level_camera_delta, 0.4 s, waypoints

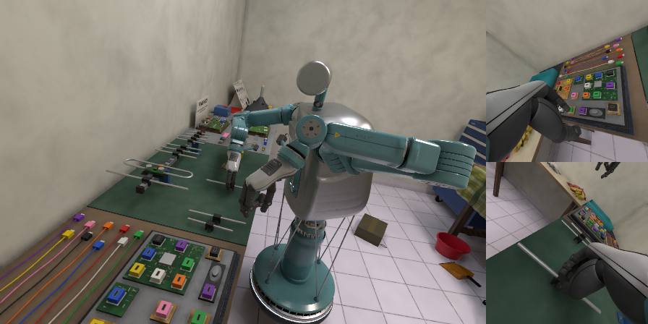R 27 557 921, -1 100 0, -19 0 -98, 12, tips 15 33 124, 24 60 126, 6 61 125. L 80 360 488, 0 100 0, 84 0 55, 21, tips 15 -22 124, 15 -72 125, 7 -43 74. Base. Camera 1376, 6 44 90, 99 -14 0

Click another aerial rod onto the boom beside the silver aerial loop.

R500359500500500499489t503523491i498488496m500491496 L500500500500500500501t500500500i500500500m500500499 B500500500
